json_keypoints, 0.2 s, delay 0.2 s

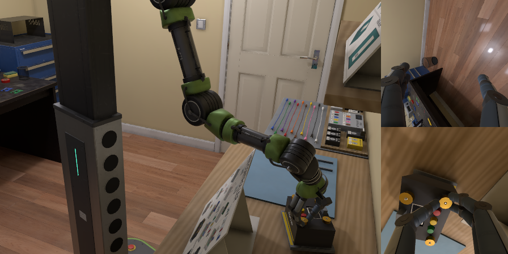R 125 -738 951, -1 1 -100, -88 48 1, 15, tips 0 -16 145, 12 16 146, -12 15 146. L 216 647 918, 54 41 -74, -62 -40 -67, 126, tips 0 75 145, 12 -74 147, -12 -74 147. Base. Camera -751 -1027 1620, 69 59 -41, 66 -75 3
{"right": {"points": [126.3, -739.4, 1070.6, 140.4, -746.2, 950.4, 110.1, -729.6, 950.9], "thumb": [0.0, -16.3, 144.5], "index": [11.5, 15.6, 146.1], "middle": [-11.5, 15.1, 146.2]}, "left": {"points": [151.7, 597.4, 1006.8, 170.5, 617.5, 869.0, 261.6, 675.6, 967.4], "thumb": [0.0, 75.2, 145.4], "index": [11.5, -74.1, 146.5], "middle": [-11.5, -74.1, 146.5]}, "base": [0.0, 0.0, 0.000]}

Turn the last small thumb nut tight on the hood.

{"right": {"points": [125.3, -736.6, 1076.6, 145.1, -742.5, 956.6, 105.4, -729.9, 956.6], "thumb": [0.0, -20.4, 144.7], "index": [11.5, 19.8, 146.4], "middle": [-11.5, 19.6, 146.4]}, "left": {"points": [151.8, 597.7, 1006.7, 170.5, 617.6, 868.9, 261.7, 675.7, 967.2]}, "base": [0.1, 0.1, 0.000]}
